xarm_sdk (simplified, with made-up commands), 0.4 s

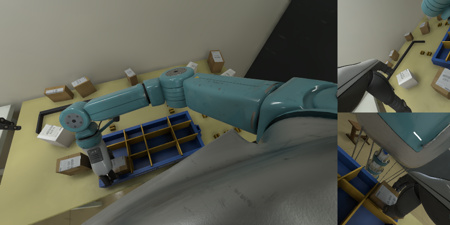R 289 84 93, 1 1 -100, -97 23 -1, 44, tips 15 17 125, 21 76 125, 5 77 125. L 468 310 216, 0 0 -100, -86 50 0, 96, tips 15 12 123, 21 -106 124, 4 -106 125. Base. Head -31 58. Camera 109 -36 604, 45 -27 -85, -52 -86 0
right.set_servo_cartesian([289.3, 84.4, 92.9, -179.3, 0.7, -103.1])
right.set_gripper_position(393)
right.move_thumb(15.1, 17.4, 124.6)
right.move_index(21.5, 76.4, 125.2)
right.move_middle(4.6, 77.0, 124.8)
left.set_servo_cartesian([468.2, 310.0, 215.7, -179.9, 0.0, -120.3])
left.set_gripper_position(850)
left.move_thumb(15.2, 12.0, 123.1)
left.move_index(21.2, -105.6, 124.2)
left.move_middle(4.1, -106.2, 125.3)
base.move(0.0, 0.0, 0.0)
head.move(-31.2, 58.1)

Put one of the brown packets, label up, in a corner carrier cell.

right.set_servo_cartesian([288.9, 84.5, 80.1, -179.3, 0.8, -103.1])
right.set_gripper_position(262)
right.move_thumb(15.7, 28.0, 122.8)
right.move_index(21.2, 70.0, 124.5)
right.move_middle(4.6, 73.6, 124.1)
left.set_servo_cartesian([468.1, 310.3, 215.7, -179.8, 0.0, -120.3])
